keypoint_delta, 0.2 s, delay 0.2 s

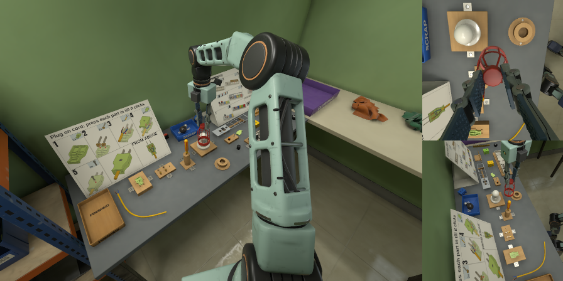R -34 483 628, 0 100 -2, 82 -1 -57, 28. Camera 1519, 0 68 73, 100 0 0

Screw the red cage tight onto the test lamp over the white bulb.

R493502567520500473481500535
